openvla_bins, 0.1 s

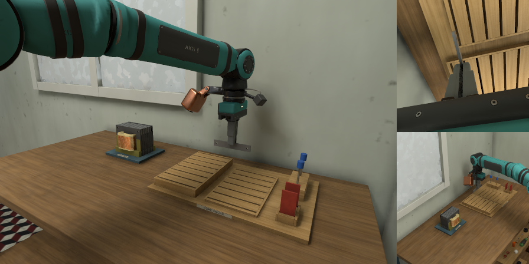R 103 26 720, -1 96 26, -50 22 -84, 3. Camera 324, 1 -96 -27

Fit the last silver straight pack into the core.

112 121 135 128 128 128 0
